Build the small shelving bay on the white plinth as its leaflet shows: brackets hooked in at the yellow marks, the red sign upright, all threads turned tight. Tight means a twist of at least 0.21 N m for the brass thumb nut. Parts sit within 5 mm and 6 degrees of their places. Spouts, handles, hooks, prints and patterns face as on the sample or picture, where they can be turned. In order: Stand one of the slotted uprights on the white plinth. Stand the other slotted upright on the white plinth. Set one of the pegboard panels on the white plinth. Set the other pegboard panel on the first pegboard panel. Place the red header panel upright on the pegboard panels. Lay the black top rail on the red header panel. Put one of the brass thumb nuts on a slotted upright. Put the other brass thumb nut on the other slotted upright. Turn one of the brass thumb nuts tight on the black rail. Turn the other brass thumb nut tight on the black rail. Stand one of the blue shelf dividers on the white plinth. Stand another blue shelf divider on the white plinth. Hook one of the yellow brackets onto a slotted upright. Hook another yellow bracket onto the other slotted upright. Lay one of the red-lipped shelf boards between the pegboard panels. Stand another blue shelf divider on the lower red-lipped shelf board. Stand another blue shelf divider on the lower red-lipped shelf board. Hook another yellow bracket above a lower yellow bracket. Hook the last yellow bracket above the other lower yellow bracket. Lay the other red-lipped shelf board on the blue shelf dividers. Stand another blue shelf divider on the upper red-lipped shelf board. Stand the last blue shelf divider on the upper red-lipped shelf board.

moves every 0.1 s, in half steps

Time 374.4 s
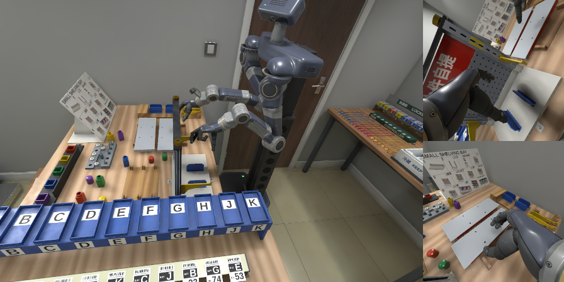C537 R473656505457583465440503580055t515512624i524582626m506582625r490540566l478539559e588625513 L507653441479595476595514473092t515507625i524399626m507400625r491460565l479461560e599655461

hold
hold
hold
hold
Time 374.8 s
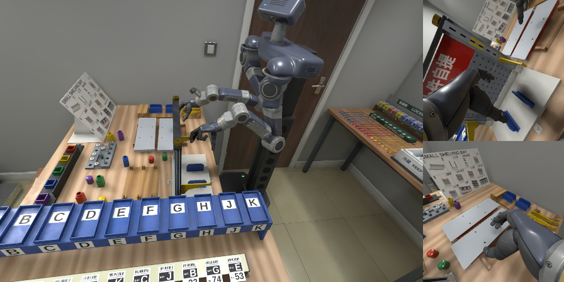C537 R473657505457583465440503580055t515512624i524582626m506582625r490540566l478539560e588626513 L507653441479595476595514473092t515507625i524399626m507400625r491460565l479461560e599655461

hold
B498497503
B494487512
B488474525
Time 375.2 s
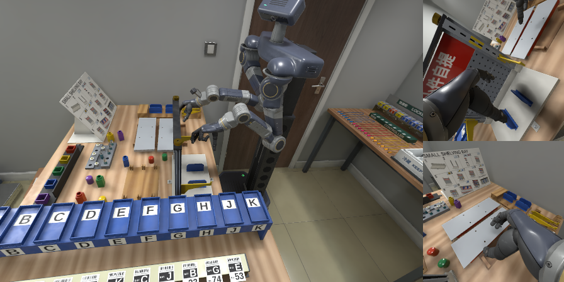C537 R474657505458584464438503579055t515512624i524582626m506582625r490540566l478539560e589626515 L510653442480595476596514475092t515507625i524399626m507400625r491460565l479461560e600655463

B482461537
B478452545
B476448549
B476448549
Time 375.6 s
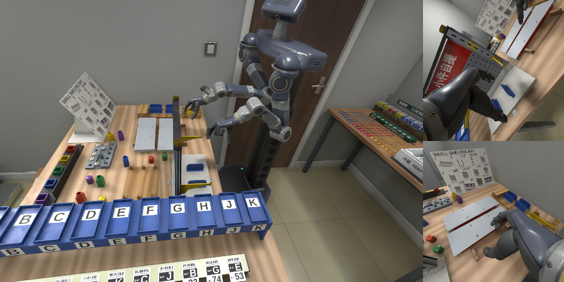C537 R485656513463583458428503569055t515512624i524582626m506582625r490540566l478539560e597626535 L529652455483595473598514488092t515507625i524399626m507400625r491460565l479461560e614655484

B478453545
B482461538
B488472527
B494486514
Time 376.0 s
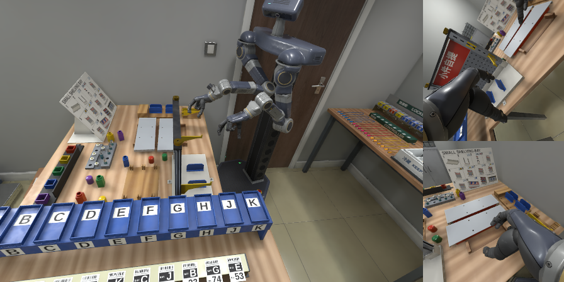C537 R491656518468583454421503562055t515512624i524582626m506582625r490540566l478539560e601626554 L541652465486595471599514499092t515507625i524399626m507400625r491460565l479461560e624655506

hold
hold
hold
hold
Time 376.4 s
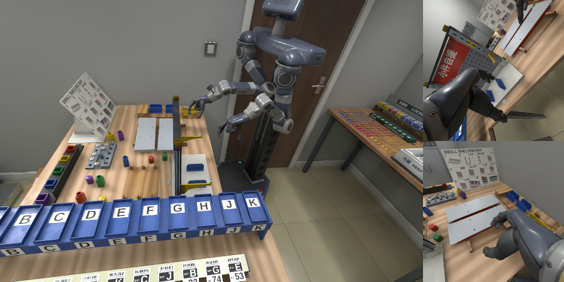C537 R491657516468583455421503562055t515512624i524582626m506582625r490540566l478539560e601626554 L541653463486595472599514499092t515507625i524399626m507400625r491460565l479461560e624655507

hold
R501498509
hold
hold
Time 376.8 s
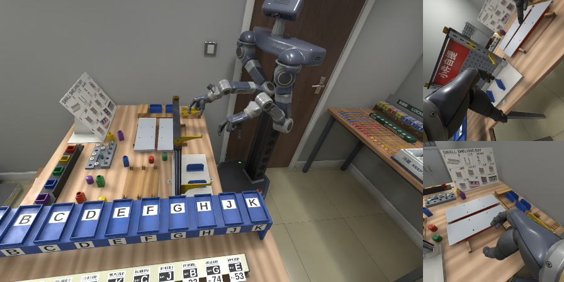C537 R491657517468583455421503562055t515512624i524582626m506582625r490540566l478539560e601626555 L541653464486595472599514499092t515507625i524399626m507400625r491460565l479461560e624655507

hold
R499500503 L501500504
R491502511500496500500 L494500516504496502500
R477504520500494500500 L484504530508490504500
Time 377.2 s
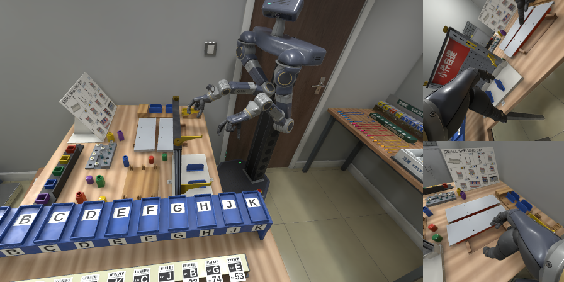C537 R490657518469584455420503560055t515511624i524582626m506582625r490540566l478539560e600626554 L540653466486595474599515501092t515507625i524399626m507400625r491460565l479461560e625655507

R460508530501490502500 L471510546513482505500
R450512536503486501500 L458516560518476505500
R446512541502484499500 L447520565521472505500
R447512543502484499500 L440520565521472505500
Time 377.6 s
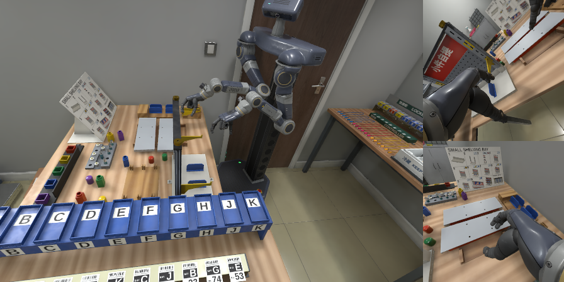C537 R479660525474584453414503552055t515511624i524582626m506582625r490540566l478539560e592629553 L530657479486598484596517522092t515507625i524399626m506400625r491460565l479461560e625655504

R451510545503484501500 L436522562521472505500
R455508545503484501500 L433524557521470505500
R460510544504484499500 L429524553519468504500
R463510542504484499500 L427524549519468504500
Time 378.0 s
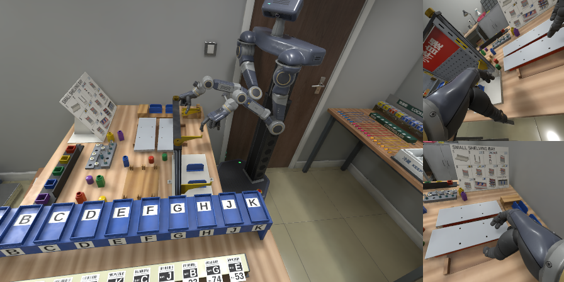C537 R469662534480586453409502541056t515511624i524582626m506582625r490540566l478539560e582634553 L514663491486599496588515545092t515507625i524399626m506400625r491460565l479461560e613657507

R466510542504484499500 L425526543517470503500
R466510542504486499500 L426526538517470503500
R467512541504486499500 L427524532517468503500
R471512539504484499500 L427524525517468503500
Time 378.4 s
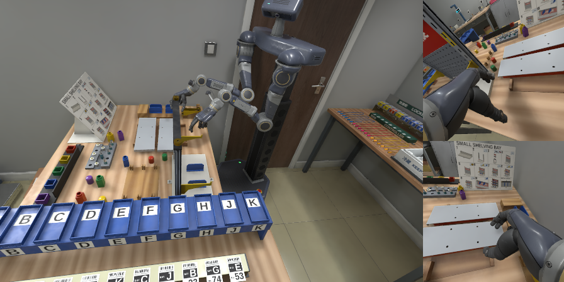C537 R462665543486588454405501530056t515511624i524582626m506582625r490540566l478539560e571639556 L498669499484599505574509566092t515507625i524399626m506400625r491460565l479461560e598658513

R472512538504486499500 L429524519517468503500
R474516537504486499500 L431522513516466502500e430482540
R475518534506486498500 L433522504514466503500e432478539
R475518534506486498500 L435522500514468503500
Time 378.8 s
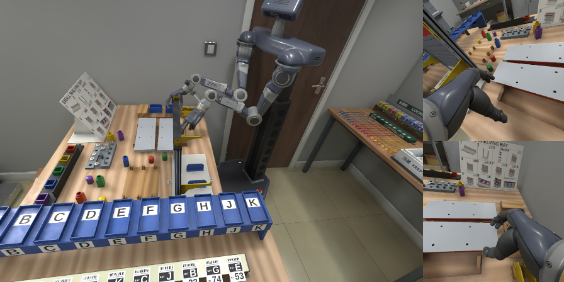C537 R456669551493590456402502520056t515511624i524582626m506582625r490540566l478539560e562642559 L482674501480597512555501583092t515507625i524399626m506400625r491460565l479461560e582654521

R475520531506486498500 L441520491514468503500
R477524527506486498500 L444518485512466504500
R479526526506488498500 L449518479511466502500
R479528526506488498500e464496507 L452516472511466502500
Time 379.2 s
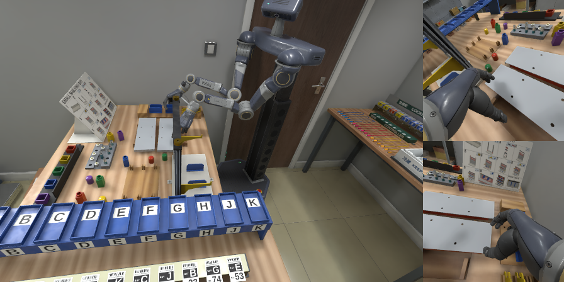C537 R451675557499592460400503510056t515511624i524582626m506582625r490540566l478539560e553643562 L469679497476596515533493594092t515507625i524399626m506400625r491460565l479461560e569647525

R480530523506488498500 L455514465512466504500
R479532519506488498500 L460514459511466502500
R480534516506488498500 L467512455509468503500
R483532514504488499500 L474510455508472504500
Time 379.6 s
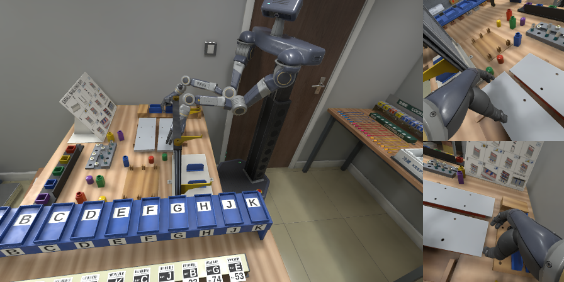C537 R446683561504593464400504500056t515511624i524582626m506582625r490540566l478539560e546642564 L460682488470594516509485599092t515507625i524399626m506400625r491460565l479461560e557639523

R490528509504492499500 L485510464506480501500
R496524505 L494510473503488501500
R501514502 L502506484
R503504501500500500500
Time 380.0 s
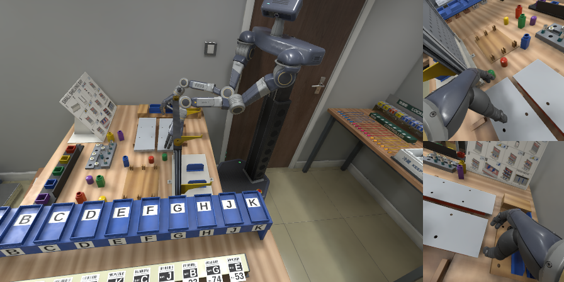C537 R444687563505594466400505498056t515511624i524582626m506582625r490540566l478539560e544643566 L458684483468593516501483599092t515507625i524399626m506400625r491460565l479461560e552636520

L503498501
hold
hold
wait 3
R503496498 L504498499
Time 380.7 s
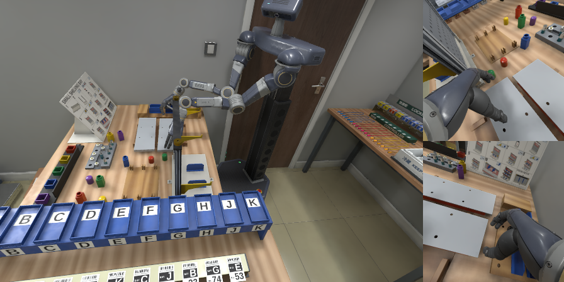C537 R445687562505594466400505497056t515511624i524582626m506582625r490540566l478539560e543643566 L458684483468593516501484599092t515507625i524399626m506400625r491460565l479461560e552636520

hold
L504500499
hold
L502498499
R503502501 L502500499
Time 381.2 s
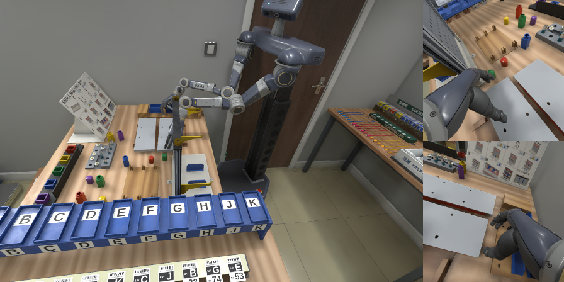C537 R445687562505594466400505497056t515511624i524582626m506582625r490540566l478539560e544643566 L459684483468593516501484599092t515507625i524399626m506400625r491460565l479461560e553637520

R503514501 L504512499500498500500
R504526502 L506524501
R502528503 L506528501
R501526502 L504526502501500502500
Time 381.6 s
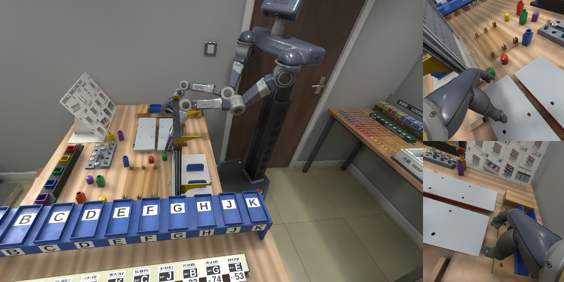C537 R445692563506594466400505497056t515511624i524582626m506582625r490540566l478539560e544644567 L459689483468593516500483599092t515507625i524399626m506400625r491460565l479461560e553637520

R502522499 L504524502
R503520498 L502520503
R504512495 L502510506
R503504491 L501502509
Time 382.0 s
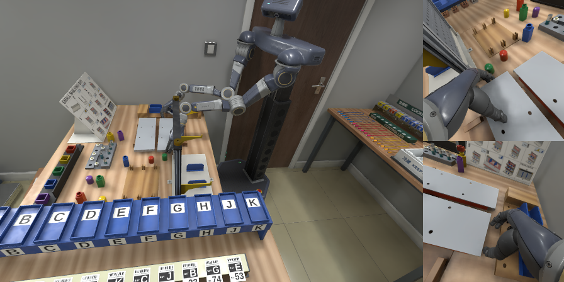C537 R445696562505594466400505497056t515511624i524582626m506582625r490540566l478539560e544645568 L459693484468593516500483599092t515507625i524399626m506400625r491460565l479461560e554638519

R504498488 L501498512
R504498488e499494491 L500498514
R505498487e499494491 L498498516i500502500
R504498485e500496493 L498498516m500502500
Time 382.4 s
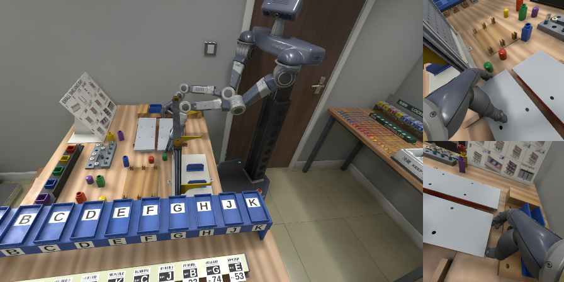C537 R445696560505594467400505498055t512512624i523582626m506582625r490540566l478539560e545644567 L459693486468593516500483599096t515507625i524394624m506395625r491460565l479461560e554637520

Li500506501m500504500
R504498488t505499500i502500499 Li500509502m500506501
Li500510503m500508501
Rt506499500 Li500512503m500509501
R505496489t507499500 L499496510i500513503m500510501
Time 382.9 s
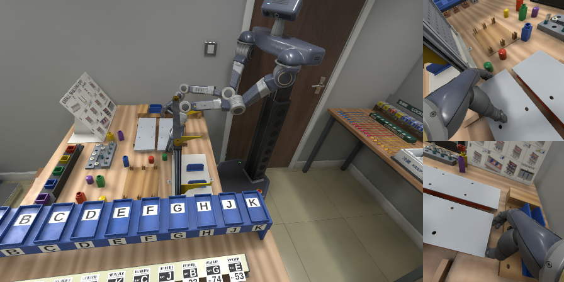C537 R445696560505594467400505498055t512512624i523582625m506582625r490540566l478539560e545644567 L459693486468593515499484599096t515507625i524394624m506395624r491460565l479461560e553637520

R505486489i503500500 L501486512i500514503m500510501
R505472489t508498501i503500501 L501472512i500514503m500510501
R506454491t509498501 L504456517i500514503m500510501
R513440498t509498501 L508442523i500514503m500511501
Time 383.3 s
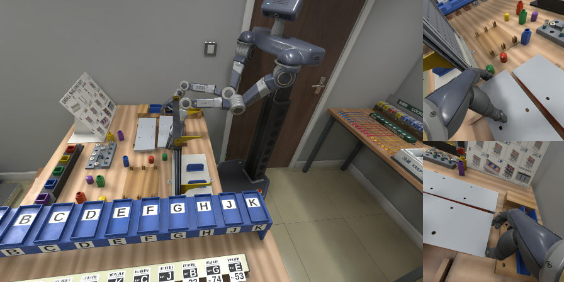C537 R446690561505594467400505498055t512512624i523582625m506582625r490540566l478539560e545644566 L459686487468593515499484599095t515507625i524396624m506397625r491460565l479461560e554637521

R528432517t510498501 L525434544i500515503
R545428535t510498501e513504498 L540432562i500515503m500511501
R556424537t511498500i503500500e519504499 L552428564i500515503e532514541
R564422527e522504500 L561424555i500516504m500511501
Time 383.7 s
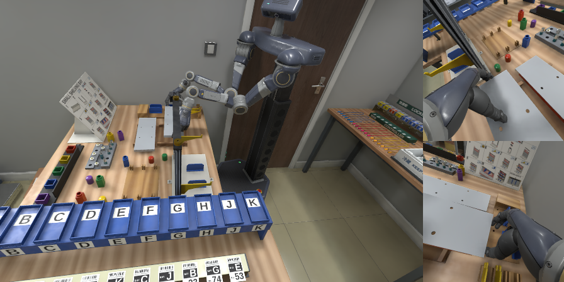C537 R455675571504594467400504498055t512512624i524582626m506582625r490540566l478539560e549645566 L468671496467593515499484599093t515507625i524398625m506399625r491460565l479461560e559640528

R570420508t512498500e527504497 L566422537
R574420489t512498500e529502493 L568424519i499516503
R575422469t513498500i502500500e534500489 L569426499
R576428451e539496486 L571430484
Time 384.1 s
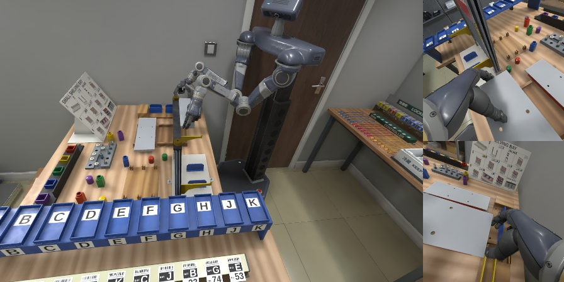C537 R470659570504594467400504499056t513511624i524582625m506582625r490540566l478539560e556646566 L483655496467593515499484599093t515507625i524398625m506399626r491460565l479461560e566644531

R575434435 L569438466i500516502
R572442420t514498500 L564444452m500511500
R565450410i502501500 L559454441i500517502
R559458402t515498500 L553462433
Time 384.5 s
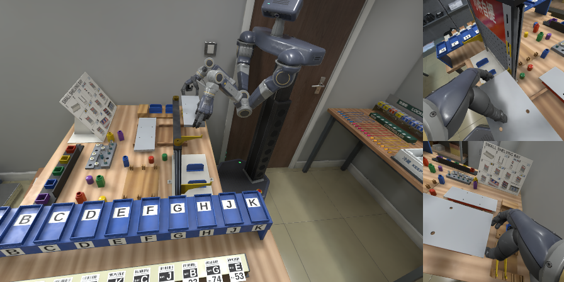C537 R483648556505594468400504498056t513511624i524582625m506582625r490540566l478539560e566645564 L497644482467593515498484599093t515507625i524399625m506400625r491460565l479461560e566645527

R554466394e549482479 L546468425502504499500
R550472389t516498501e548480478 L543474420
R547478387e541480482 L538482417i499518503
R541482386t517499500e537480483 L532486416
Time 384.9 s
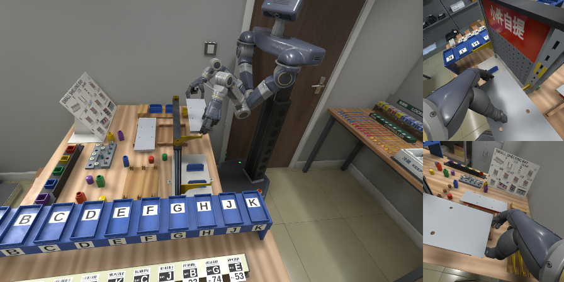C537 R492643536505595468400505498056t513511625i524581625m506582625r490540566l478539560e575642560 L506639461468593515498484599093t515507625i524398625m506399625r491460565l479461560e561644520

R534488383e530478480 L527492412
R532492382t518499500i501502500e524476479 L523496412
R529496382e519476478 L517500411i499519503m499511500
R528500380e512474475 L516504409
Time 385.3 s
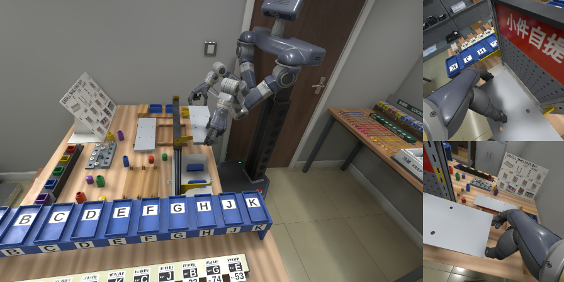C537 R497643513505595468400505497056t513511625i524582625m506582625r490540566l478539560e580638556 L512639439468593515499484599093t515507625i524398625m506399625r491460565l479461560e555640510

R523504381t519499499e507472474 L513508409i499520503
R519506381e502470470 L509510410m500511500
R516508381t520499499e495468467 L505514410
R513510383e488466467 L501518412
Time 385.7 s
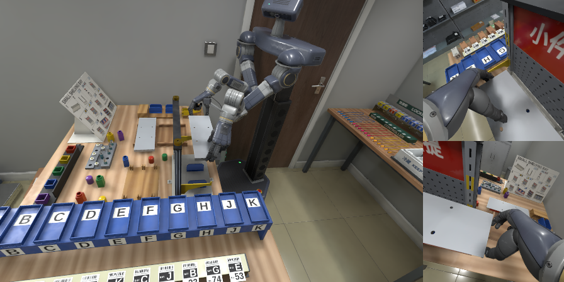C537 R499646490506595468400505497056t513511624i524582625m506582625r490540566l478539560e580632551 L514641416468593515499484599093t515507625i523398625m506399625r491460565l479461560e550635497

R507514389i502502500e480464467 L496520418i500521503
R504516398t521499499 L491524426
R495516421 L484522451
R488512446t521499499 L476520475
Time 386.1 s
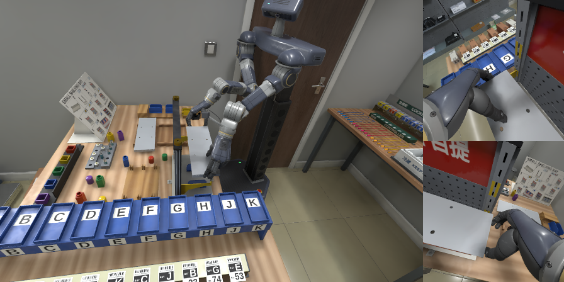C537 R498651474506595469400505497056t514511624i524582625m506582625r490540566l478539560e575626545 L513646399468593515499484599093t515507625i524398625m506399625r491460565l479461560e549630486

R483510463 L468520492i499522503
R479510473t522499499 L467520501
R480510477i501502500 L467518508m500512500
R482508481 L471518510i499522503
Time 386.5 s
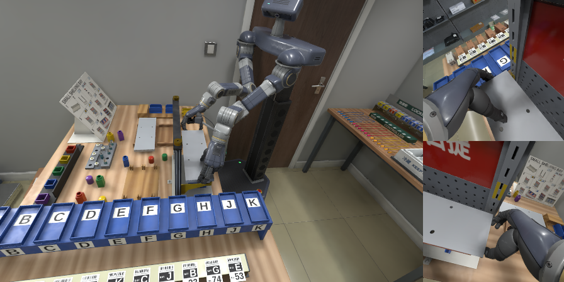C537 R492655470506595468400505497056t514511624i524582625m506582625r490540566l478539560e570625543 L507650396468593514499484599093t515507625i524399625m506399625r491460565l479461560e549628483

R492500484 L480512513i499523503
R503494486t522500500 L490506517
hold
hold
